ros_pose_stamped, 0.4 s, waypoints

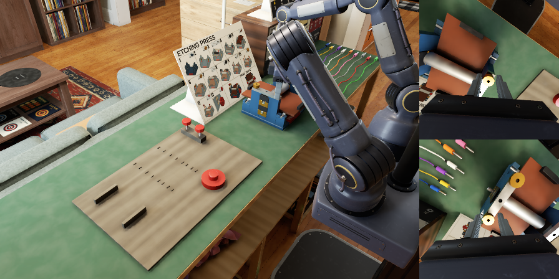R 540 -231 147, 0 0 -100, -62 79 0, 37. L 446 -62 146, 0 0 -100, -42 91 0, 31. Base. Camera -17 895 773, 49 -60 -64, -77 -64 1
right_pose: {position: {x: 0.5401, y: -0.2311, z: 0.1475}, orientation: {x: -0.326, y: 0.945, z: 0.002, w: 0.001}}
right_gripper: {position: 0.0374}
left_pose: {position: {x: 0.4463, y: -0.0621, z: 0.1464}, orientation: {x: -0.216, y: 0.976, z: 0.001, w: 0.001}}
left_gripper: {position: 0.0313}
base: {forward: 0.0000, left: 0.0000, turn_left: 0.000}

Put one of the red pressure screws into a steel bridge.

right_pose: {position: {x: 0.5402, y: -0.2313, z: 0.1464}, orientation: {x: -0.326, y: 0.945, z: 0.002, w: 0.000}}
right_gripper: {position: 0.0313}
left_pose: {position: {x: 0.4472, y: -0.0626, z: 0.1467}, orientation: {x: -0.217, y: 0.976, z: 0.002, w: 0.000}}
base: {forward: 0.0001, left: -0.0001, turn_left: 0.000}
